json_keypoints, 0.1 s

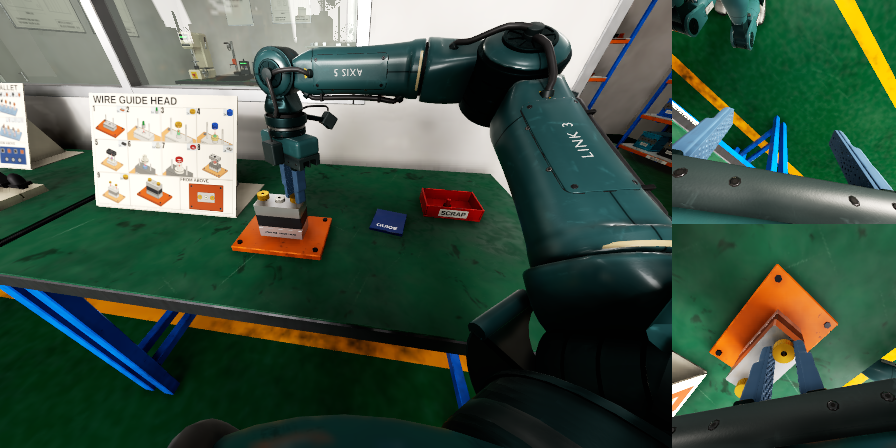R 505 -157 116, 0 0 -100, -95 -31 0, 23. L 264 388 240, 0 0 -100, 0 100 0, 110. Base. Head -28 37. Camera 106 -41 346, 71 -37 -60, -47 -88 0
{"right": {"points": [504.9, -157.6, 236.5, 525.7, -150.4, 116.5, 484.5, -163.9, 116.4]}, "left": {"points": [264.0, 387.4, 360.0, 264.2, 452.6, 240.1, 264.1, 322.6, 239.9]}, "base": [0.0, 0.0, 0.000], "head": [-0.488, 0.646]}

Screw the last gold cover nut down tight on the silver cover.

{"right": {"points": [505.1, -158.9, 236.5, 515.4, -157.7, 116.5, 495.5, -159.3, 116.4]}, "left": {"points": [264.2, 387.3, 360.1, 264.4, 452.5, 240.2, 264.3, 322.5, 240.0]}, "base": [-0.2, 0.0, 0.000]}
